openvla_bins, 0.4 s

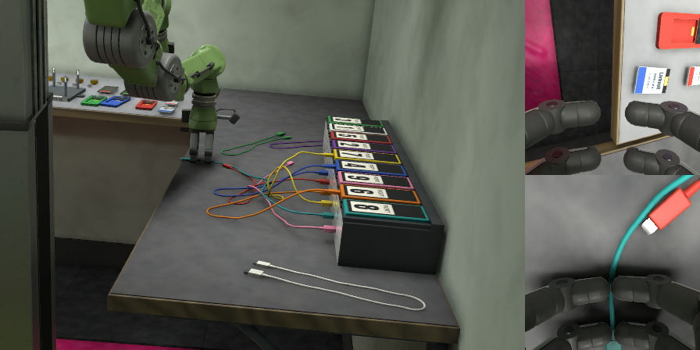R -156 -31 1733, -8 95 31, 4 32 -95, 0, tips 18 -9 130, 18 7 130, -18 8 130, -18 -9 130. L -308 -280 2043, -5 74 67, 8 -66 74, 16, tips 19 15 130, 18 -16 130, -18 -16 130, -18 16 130. Base. Camera 523, 8 -95 -31

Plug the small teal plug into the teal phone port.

128 128 128 128 128 128 0 128 131 128 128 126 128 128 130 128 128 127 128 128 128 128 128 128 128 32 128 128 128 128 128 128 128 128 128 128 128 128 128 128 128
